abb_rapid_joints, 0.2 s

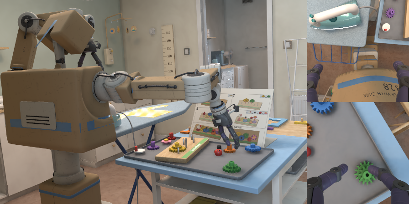R joints 126 93 -117 108 -85 -16 -127, 321 -595 101, 27 -21 -94, -63 -78 0, 36, tips 0 -26 146, 0 26 146. L joints 169 -2 -118 87 -64 78 -92, 275 69 413, 0 0 -100, 0 -100 0, 126, tips 0 75 146, 0 -74 147. Torso joints 440. Base. Camera -915 -992 489, 85 51 -15, 51 -86 -7
T_ROB_R: MoveAbsJ [126.5,92.8,-117.2,108.2,-85.0,-15.6,-127.1], vmax, fine, tool0;
T_ROB_R: g_MoveTo 36.1;
T_ROB_R: Set_thumb [0.0,-26.4,145.8];
T_ROB_R: Set_index [0.0,26.3,146.3];
T_ROB_L: MoveAbsJ [169.4,-2.1,-118.2,87.2,-63.5,78.3,-91.7], vmax, fine, tool0;
T_ROB_L: g_MoveTo 126.1;
T_ROB_L: Set_thumb [0.0,74.6,146.0];
T_ROB_L: Set_index [0.0,-74.0,146.6];
Set_torso [439.8];
Set_base [0.0,0.0,0.0];

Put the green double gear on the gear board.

T_ROB_R: MoveAbsJ [101.4,94.6,-93.4,110.6,-84.3,-15.3,-125.8], vmax, fine, tool0;
T_ROB_R: g_MoveTo 35.7;
T_ROB_R: Set_thumb [0.0,-26.5,145.8];
T_ROB_R: Set_index [0.0,26.4,146.2];
T_ROB_L: MoveAbsJ [169.4,-2.2,-118.1,87.1,-63.9,78.3,-92.0], vmax, fine, tool0;
Set_base [0.2,0.1,0.0];
